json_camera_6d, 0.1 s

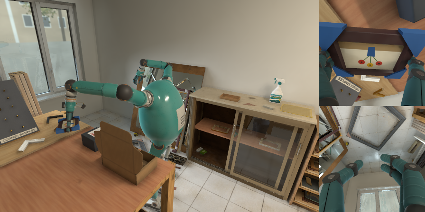R -230 -245 1938, -31 78 55, -63 27 -73, 35, tips 0 -27 146, 12 26 147, -12 26 147. L -538 107 1094, -21 94 28, 38 35 -86, 126, tips 0 80 142, 12 -84 139, -12 -84 141. Base. Camera 637, 2 -93 -38
{"right": {"position": [-0.230, -0.245, 1.938], "rotation": [0.716, 0.571, -0.403, -0.626, 0.269, -0.732], "gripper": 0.035, "thumb": [0.000, -0.027, 0.146], "index": [0.012, 0.026, 0.147], "middle": [-0.012, 0.026, 0.147]}, "left": {"position": [-0.538, 0.107, 1.094], "rotation": [0.899, 0.073, 0.432, 0.383, 0.346, -0.856], "gripper": 0.126, "thumb": [0.000, 0.080, 0.142], "index": [0.012, -0.084, 0.139], "middle": [-0.012, -0.084, 0.141]}, "base": [0.000, 0.000, 0.000]}

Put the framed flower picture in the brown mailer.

{"right": {"position": [-0.230, -0.245, 1.938], "rotation": [0.716, 0.571, -0.403, -0.626, 0.268, -0.732], "gripper": 0.035, "thumb": [0.000, -0.027, 0.146], "index": [0.012, 0.026, 0.147], "middle": [-0.012, 0.026, 0.146]}, "left": {"position": [-0.546, 0.075, 1.145], "rotation": [0.936, 0.113, 0.333, 0.272, 0.370, -0.889], "gripper": 0.126, "thumb": [0.000, 0.059, 0.149], "index": [0.012, -0.073, 0.145], "middle": [-0.012, -0.062, 0.149]}, "base": [0.000, 0.000, 0.000]}
